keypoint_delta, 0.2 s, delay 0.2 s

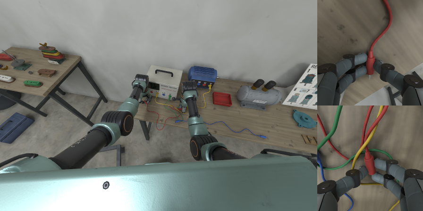R 174 695 413, 3 100 0, 6 0 100, 5, tips 0 -11 143, 12 13 146, -12 10 145. L -103 705 485, -2 100 3, -83 0 -56, 8, tips 0 13 145, 12 -13 146, -12 -12 146. Base. Camera 721, 0 84 54, 100 0 0

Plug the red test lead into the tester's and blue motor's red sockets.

R552490497498499502501500491t500510496i500491497m500494498 L500502500507500504494500495t500486494i500509497m500511495 B500500500
